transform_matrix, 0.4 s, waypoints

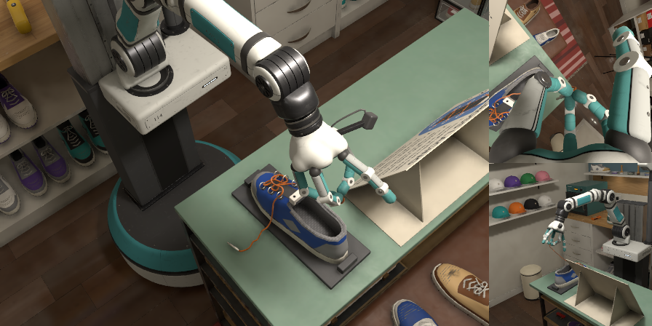R 782 -18 301, 56 0 -83, 0 -100 0, 3, tips 0 -8 133, 93 -31 143, 6 7 134, -7 7 134, -94 -31 143. Base. Camera 1087 -420 1114, -48 33 -81, 66 75 -8
matrix: 0.828 0.002 0.560 0.782 0.000 -1.000 0.003 -0.018 0.560 -0.002 -0.828 0.301; gripper: 0.003; thumb: 0.000 -0.008 0.133; index: 0.093 -0.031 0.143; middle: 0.006 0.007 0.134; ring: -0.007 0.007 0.134; little: -0.094 -0.031 0.143
base: 0.000 0.000 0.000

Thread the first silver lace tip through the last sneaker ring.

matrix: 0.829 0.002 0.560 0.783 0.000 -1.000 0.003 -0.017 0.560 -0.002 -0.829 0.301; gripper: 0.000; thumb: 0.000 -0.005 0.131; middle: 0.003 0.003 0.130; ring: -0.003 0.003 0.130
